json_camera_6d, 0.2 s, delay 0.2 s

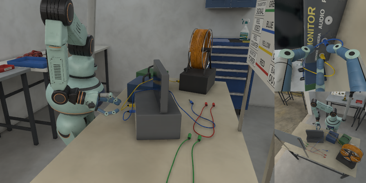R -95 62 1023, 96 21 20, -29 71 64, 32, tips 0 -24 147, 21 12 147, -21 12 147. Base. Camera 493, 0 -94 -34
{"arm": {"position": [-0.095, 0.062, 1.023], "rotation": [0.012, 0.675, -0.738, -0.289, 0.708, 0.644], "gripper": 0.032, "thumb": [0.000, -0.024, 0.147], "index": [0.021, 0.012, 0.147], "middle": [-0.021, 0.012, 0.147]}, "base": [0.000, 0.000, 0.000]}

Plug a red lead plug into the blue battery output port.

{"arm": {"position": [-0.071, 0.020, 1.008], "rotation": [0.081, 0.620, -0.781, -0.408, 0.735, 0.541], "gripper": 0.032, "thumb": [0.000, -0.024, 0.147], "index": [0.021, 0.013, 0.147], "middle": [-0.021, 0.012, 0.147]}, "base": [0.000, 0.000, 0.000]}
